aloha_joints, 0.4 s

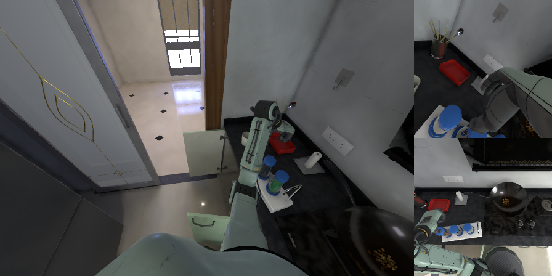R joints -28 42 103 -35 -114 30, 678 208 261, 7 -3 -100, 90 -43 7, 77, tips 20 8 149, 30 103 150, 8 104 150, -13 48 80. Torso joints 590. Base. Camera 84 62 766, 48 54 -69, 75 -66 0
[-0.494, 0.740, 1.803, -0.616, -1.985, 0.520, 0.67, 0.020, 0.008, 0.149, 0.030, 0.103, 0.150, 0.008, 0.104, 0.150, -0.013, 0.048, 0.080, 0.590, 0.000, 0.000, 0.000]

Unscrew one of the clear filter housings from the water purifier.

[-0.613, 0.738, 1.667, -0.746, -1.985, 0.761, 0.60, 0.020, 0.013, 0.149, 0.030, 0.101, 0.150, 0.008, 0.101, 0.150, -0.013, 0.048, 0.079, 0.590, 0.000, 0.000, 0.000]
